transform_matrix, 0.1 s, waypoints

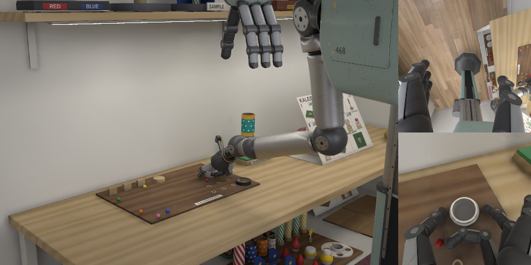R 165 -715 26, 9 -77 -63, -99 -12 0, 72, tips 0 -46 145, 23 104 128, 0 44 147, -23 -22 98. L 476 100 552, 0 0 -100, 0 -100 0, 126, tips 0 76 145, 23 -74 147, 0 -74 147, -23 -74 147. Base. Camera 894 872 634, -38 -89 -25, -92 39 0
right matrix: 0.075 -0.993 0.089 0.165 -0.627 -0.116 -0.770 -0.715 0.775 0.002 -0.632 0.026; gripper: 0.072; thumb: 0.000 -0.046 0.145; index: 0.023 0.104 0.128; middle: 0.000 0.044 0.147; ring: -0.023 -0.022 0.098
left matrix: 1.000 0.000 -0.002 0.476 0.000 -1.000 0.001 0.100 -0.002 -0.001 -1.000 0.552; gripper: 0.126; thumb: 0.000 0.076 0.145; index: 0.023 -0.074 0.147; middle: 0.000 -0.074 0.147; ring: -0.023 -0.074 0.147
base: 0.000 0.000 0.000

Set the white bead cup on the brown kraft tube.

right matrix: 0.077 -0.993 0.088 0.165 -0.631 -0.117 -0.767 -0.715 0.772 0.004 -0.636 0.026; gripper: 0.063; thumb: 0.000 -0.038 0.145; middle: 0.000 0.037 0.147; ring: -0.023 -0.022 0.099
left matrix: 1.000 0.000 -0.001 0.476 0.000 -1.000 0.000 0.099 -0.001 0.000 -1.000 0.553
base: 0.000 0.000 -0.001
